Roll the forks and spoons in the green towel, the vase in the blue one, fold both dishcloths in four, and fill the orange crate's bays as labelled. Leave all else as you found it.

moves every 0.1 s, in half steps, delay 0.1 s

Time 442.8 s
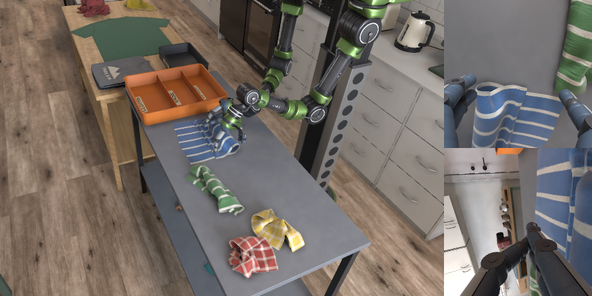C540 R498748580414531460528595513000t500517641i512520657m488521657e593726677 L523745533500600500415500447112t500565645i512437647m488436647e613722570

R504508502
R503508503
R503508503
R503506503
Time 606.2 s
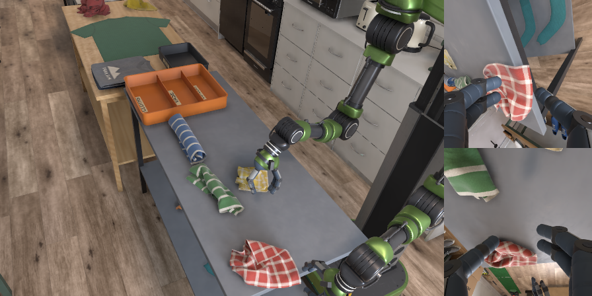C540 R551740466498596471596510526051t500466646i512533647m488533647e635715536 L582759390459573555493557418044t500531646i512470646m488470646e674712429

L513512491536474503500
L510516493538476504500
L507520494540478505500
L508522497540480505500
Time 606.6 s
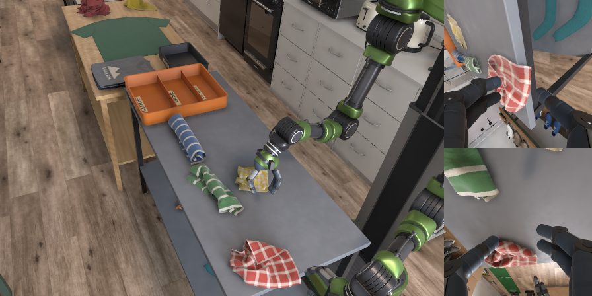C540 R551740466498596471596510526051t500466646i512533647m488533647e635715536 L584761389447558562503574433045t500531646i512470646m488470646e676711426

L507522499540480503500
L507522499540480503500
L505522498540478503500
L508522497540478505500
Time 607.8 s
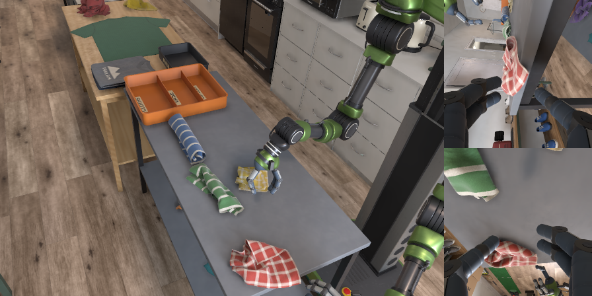C540 R551740466498596471596510526051t500466646i512533647m488533647e635715536 L586770387424514563510599491045t500531646i512470646m488470646e674707415

hold
L497500505
L495504511
L493506515
L492508514
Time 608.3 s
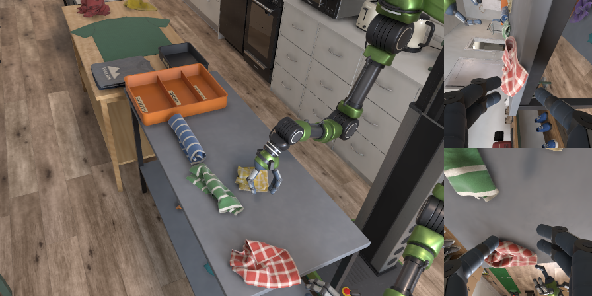C540 R551740466498596471596510526051t500466646i512533647m488533647e635715536 L586771388424514563510599491045t500531646i512470646m488470646e674707415

L488504517
L485500519
L483498523
L480498524
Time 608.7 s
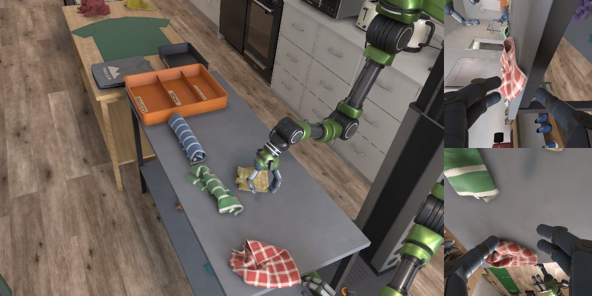C540 R551740466498596471596510526051t500466646i512533647m488533647e635715536 L583772390424514563510599491045t500531646i512470646m488470646e673707416

L480498524
L480498524
L480498524
L481496522t500499500
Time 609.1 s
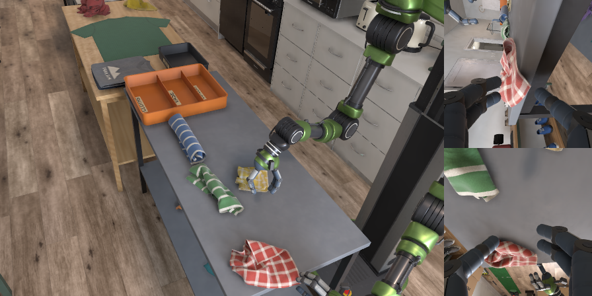C540 R551740466498596471596510526051t500466646i512533647m488533647e635715536 L579772394424514563510599491045t500531646i512470646m488470646e672707418

L488490517t500495499i500503500m500503500
L496482509t500497500
L500476504t500491498i500507499m500507499
L501474503t500498500i500503500m500503500
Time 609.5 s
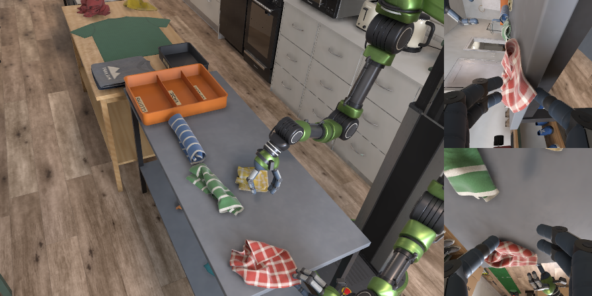C540 R551740466498596471596510526051t500466646i512533647m488533647e635715536 L577770397424514563510599491039t500528645i512472646m488472646e672708419

L501472503t500495499i500504499m500504499
L503474503t500490497i500508498m500509498
L503474503t500498500i500502500m500502500
L501476503t500493498i500506499m500506499
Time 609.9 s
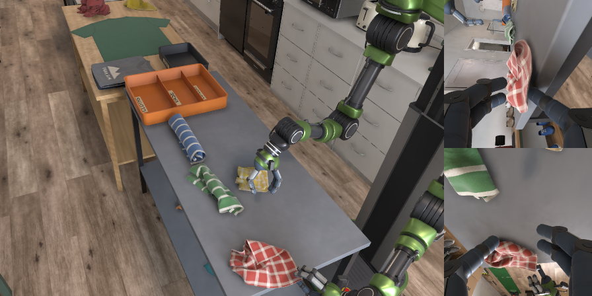C540 R551740466498596471596510526051t500466646i512533647m488533647e635715536 L577766397424514563511599491023t500519643i512479645m488479645e674709421

L498482504t500502501i500499501m500499501
L495492506t500503502i500500501m500500501
L491500509t500500501i500501500m500501500
L491502509t500501502i500501501m500501501
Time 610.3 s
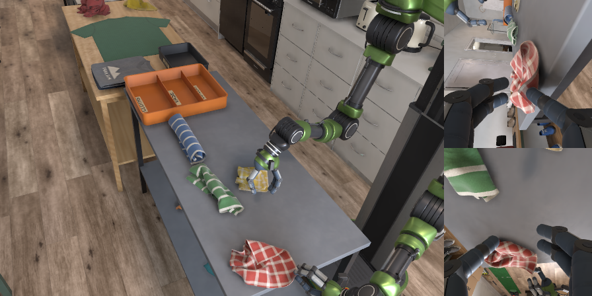C540 R551740466498596471596510526051t500466646i512533647m488533647e635715536 L577763397424514563510599491024t500521644i512479646m488479646e675710422

L491502509t500493498i500505499m500505499
L492502507t500501501i500500501m500500501
L495500506
hold
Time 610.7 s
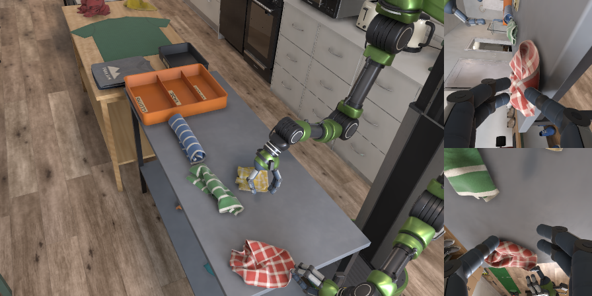C540 R551740466498596471596510526051t500466646i512533647m488533647e635715536 L575764399424514563510599491019t500518645i512482646m488482646e673709422

hold
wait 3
L501496503495498491500t500502500i500498500m500498500
L501496503488498483500t500503500i500497500m500497500
L500494504484496477500
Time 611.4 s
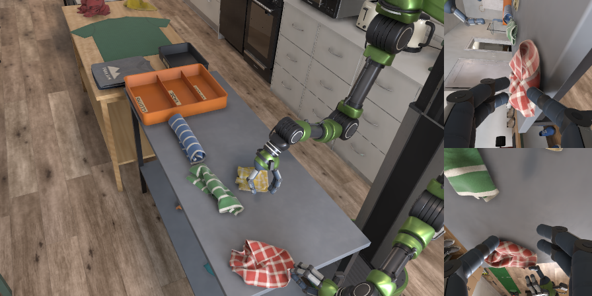C540 R551740466498596471596510526051t500466646i512533647m488533647e635715536 L575764399424515563512599490023t500521646i512480647m488480647e673710423

L500494504482496476500t500503500i500497500m500497500
L500494504482496476500
L501494503482496476500t500503500i500497500m500496500
L501494503482496476500m500497500
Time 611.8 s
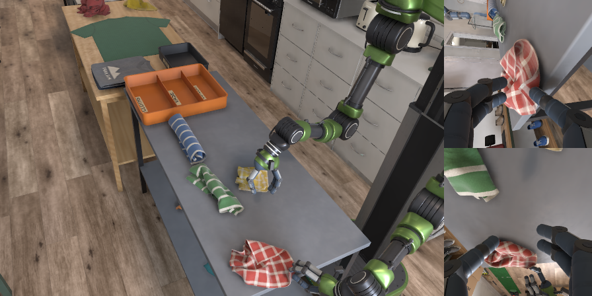C540 R551740466498596471596510526051t500466646i512533647m488533647e635715536 L574764399426532559526595481030t500524646i512477647m488477647e674711426

L500494504482496476500t500503500i500497500m500497500
L500494504480498476500t500503500i500497500m500498500
L500494504482498476500t500503500i500496500m500497500
L498494504482496476500t500503500
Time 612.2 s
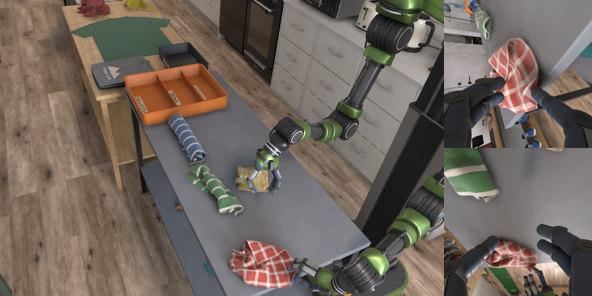C540 R551740466498596471596510526051t500466646i512533647m488533647e635715536 L575764399431549553540587471036t500527646i512474647m488474647e674711429

L498496504482496476500t500503500i500497500m500497500
L498494504481496478500m500497500
L500494504481496478500
L500496504487498485500
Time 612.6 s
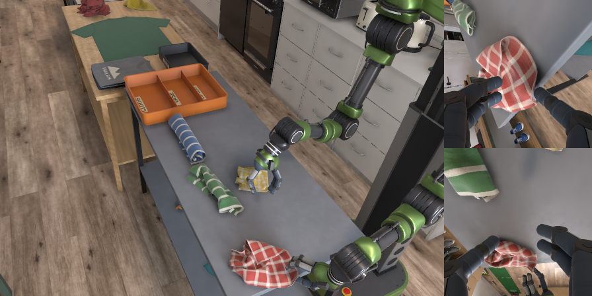C540 R551740466498596471596510526051t500466646i512533647m488533647e635715536 L574763399438564545552577463043t500531646i512471647m488471647e671711430

hold
L502498501499500497500
hold
hold
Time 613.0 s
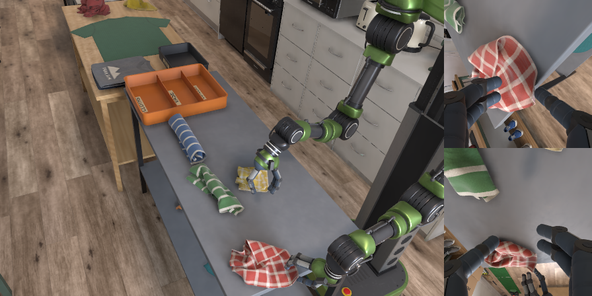C540 R551740467498596471596510526051t500466646i512533647m488533647e635715536 L574763400442571540558571459044t500531646i512470647m488469647e670711431

L499500502494500493500m500501500
L496502505488500483500t500499500i500501500
L495502506484500477500m500502500
L495504506485500475500
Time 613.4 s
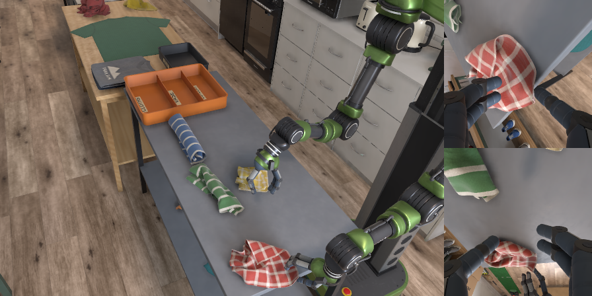C540 R551739466498596471596510526051t500466646i512533647m488533647e635715536 L574764400445574538561567458044t500531646i512470647m488470647e668710431

L496504505484500477500t500494499i500504499m500504499
L497504503482500476500t500499500i500501500m500501500
L496502505482500476500t500494498i500505499m500505499
L496502505483500475500t500500501i500499500m500500501
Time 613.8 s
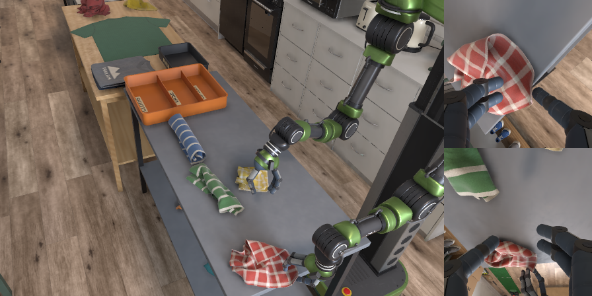C540 R551740466498596471596510526051t500466646i512533647m488533647e635715536 L573765400456585530570553451038t500527645i512473646m488473646e663708431

L496504505483500475500t500496499i500503499m500503499
L496504505482500476500t500501500i500500501m500501500
L496504505484500477500i500501500
L496504505484500477500t500501501
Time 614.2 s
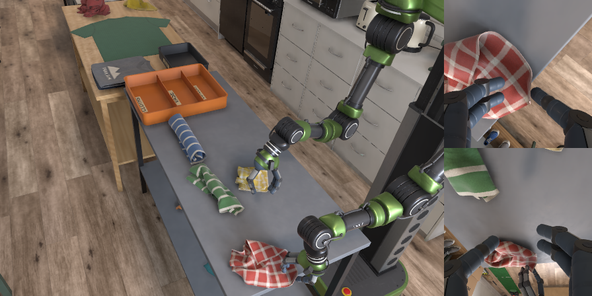C540 R551740466498596471596510526051t500466646i512533647m488533647e635715536 L573766400470593521576536447034t500525645i512474646m488475646e656704432

L497500503490500484500i500501500
hold
hold
Lt500497500i500503500m500503500
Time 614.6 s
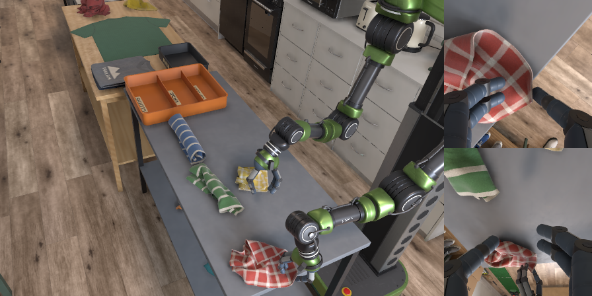C540 R551740467498596471596510526051t500466646i512533647m488533647e635715536 L572767401480597514580524445034t500526646i512475646m488475646e650700433

L502500501t500492498i500505499m500505499
Lt500498500i500502500m500502500
L502500501t500492498i500506499m500506499
Lt500502501i500500501m500499501
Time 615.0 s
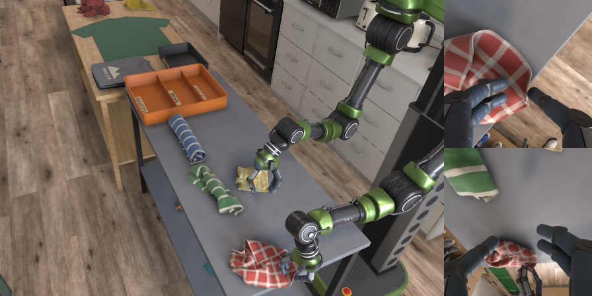C540 R551740467498596471596510526051t500466646i512533647m488533647e635715536 L572767401480597514580524445026t500521645i512478646m488478646e650700433

Lt500499500i500501500m500501500
L504500502t500492497i500506498m500506498
Lt500499500i500501500m500501500
L502500501t500491497i500507498m500507498
Lt500502502i500500501m500500501
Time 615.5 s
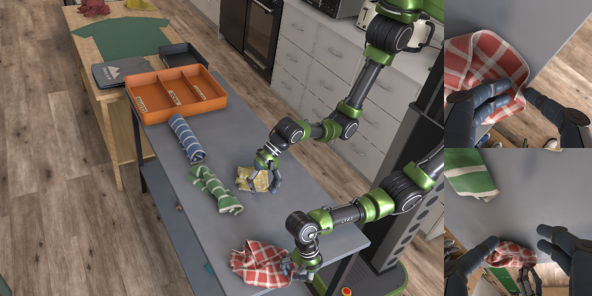C540 R551740467498596471596510526051t500466646i512533647m488533647e635715536 L572767401480597514580524445017t500516644i512482646m488482645e650701433

Lt500494498i500505499m500505499
Lt500485494i500512496m500512496
Lt500498500i500501500m500501500
Lt500494498i500506499m500505499
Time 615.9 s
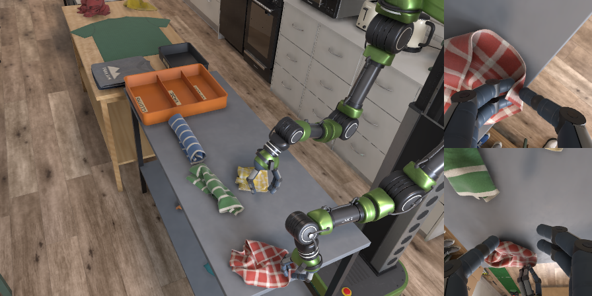C540 R551740467498596471596510526051t500466646i512533647m488533647e635715536 L572767401480597514580524445000t500507641i512490644m488490643e650700433

L504500502t500487494i500512496m500512496
Lt500479488i500518492m500518492
Lt500481488i500517492m500517492
L502500501t500481489i500517492
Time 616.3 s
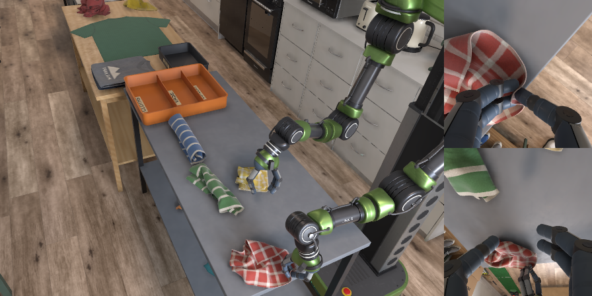C540 R551740467498596471596510526051t500466646i512533647m488533647e635715536 L572768401480597514580524445000t500504640i512493643m488494643e650701433

Lm500515493
L502500501
Lm500515493
Lt500481488
Lm500516492
hold
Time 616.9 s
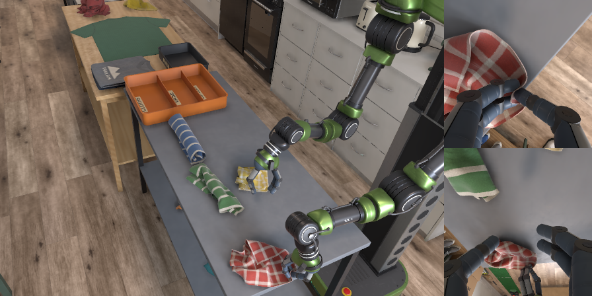C540 R551740467498596471596510526051t500466646i512533647m488533647e635715536 L572768401480597514580524445000t500504641i512494644m488495643e650701433

hold
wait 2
L501488503498508504500
L499478506497518505500
L498470508497524507500
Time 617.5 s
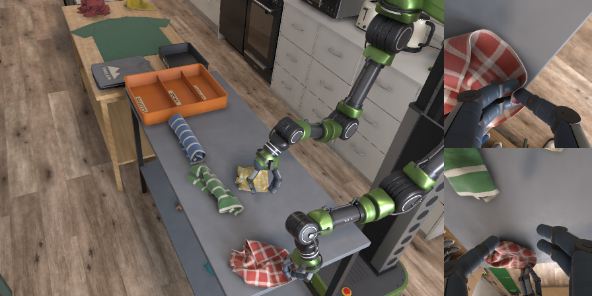C540 R551740466498596471596510526051t500466646i512533647m488533647e635715536 L572768401480597514579525444000t500504641i512494644m488495643e651701433

L498468510495526506500
L498468510496526509500
L499470511496526509500
R503498503 L499468511496528509500
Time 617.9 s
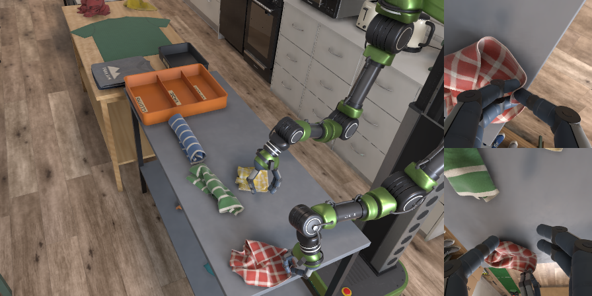C540 R551740467498596471596510526051t500466646i512533647m488533647e635715536 L571762402478596515568526432000t500504641i512494644m488495643e654703435

R505498504498500499500t500501500 L499468513494528508500
R506500507t500506498i500496499m500496499 L500466515494530508500
R506502511497498497500t500502500i500498500m500498500 L501466518494532508500
R507502514497498497500t500508498i500494499m500494499 L503464521492534507500
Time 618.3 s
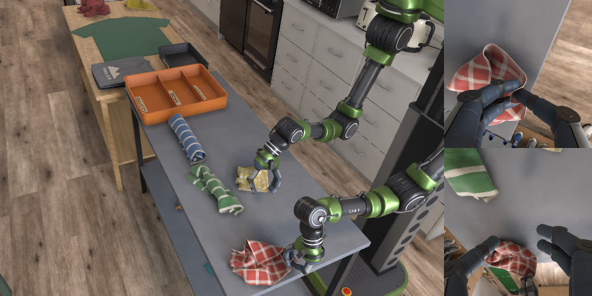C540 R551740467499596471596509526048t500467645i512533646m488533646e636715537 L571757404475596516554527420000t500503641i512494644m488495643e657706437

R508502517497498497500t500499501i500500501m500500501 L504464524491536509500i500517492
R510502518497498497500i500501500 L504464526491536509500
R510502518498496495500t500496501 L505464527491536509500
R510502516496496494500i500501500m500501500 L504464526491536509500
